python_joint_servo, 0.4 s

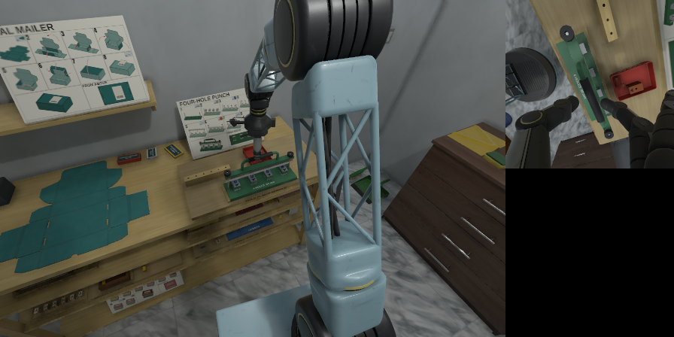R joints -3 26 -6 103 3 51 11, 701 -16 1020, 1 0 -100, 96 -27 1, 37, tips 0 -31 175, 30 125 157, 0 29 178, -30 125 157. Torso joints 481. Camera 19 183 1635, 68 -18 -71, -25 -97 0
arm.servo_j([-0.054, 0.448, -0.102, 1.806, 0.059, 0.885, 0.201])
arm.gripper.move(0.037)
arm.move_thumb(0.000, -0.031, 0.175)
arm.move_index(0.030, 0.125, 0.157)
arm.move_middle(0.000, 0.029, 0.178)
arm.move_ring(-0.030, 0.125, 0.157)
torso.move(0.481)

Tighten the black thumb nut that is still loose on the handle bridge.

arm.servo_j([0.010, 0.442, 0.024, 1.813, -0.010, 0.882, -0.246])
arm.gripper.move(0.038)
arm.move_thumb(0.000, -0.032, 0.175)
arm.move_middle(0.000, 0.030, 0.178)
